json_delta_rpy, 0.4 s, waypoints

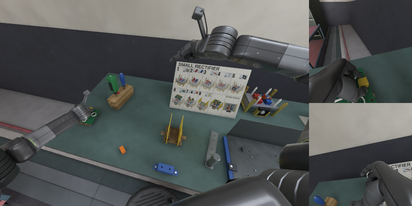R 537 -254 383, 55 54 -64, 70 -71 0, 47, tips 15 4 125, 15 89 125, 6 44 74, -10 40 66, -21 39 60. L 656 249 33, 50 -29 -82, -51 -86 0, 7, tips 16 -32 124, 16 -64 125, 6 -43 74, -10 -40 66, -21 -39 59. Base. Head -16 47. Camera 59 -16 632, 66 -19 -73, -27 -96 0

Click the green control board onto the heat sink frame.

{"right": {"position": {"x": 0.1, "y": 0.1, "z": 0.0}, "thumb": {"thumb_x": 0.0, "thumb_y": -0.1, "thumb_z": 0.0}, "index": {"index_x": 0.0, "index_y": -0.2, "index_z": 0.0}, "middle": {"middle_x": 0.0, "middle_y": 0.1, "middle_z": -0.1}, "ring": {"ring_x": 0.0, "ring_y": 0.0, "ring_z": -0.6}, "little": {"little_x": 0.2, "little_y": 0.0, "little_z": 0.0}}, "left": {"position": {"x": -0.2, "y": 1.1, "z": 15.3}, "rotation": {"roll": 0.0, "pitch": 0.0, "yaw": 0.2}, "grip": 0.00, "thumb": {"thumb_x": 2.1, "thumb_y": -19.6, "thumb_z": -6.7}, "index": {"index_x": 2.9, "index_y": 18.5, "index_z": -6.6}, "middle": {"middle_x": 0.1, "middle_y": -0.1, "middle_z": -5.2}, "ring": {"ring_x": 0.0, "ring_y": 0.1, "ring_z": -4.1}, "little": {"little_x": 0.9, "little_y": 0.0, "little_z": -3.6}}, "base": {"forward": -0.1, "left": -0.1, "turn_left": 0.0}, "head": {"pan": 0.1, "tilt": 0.0}}
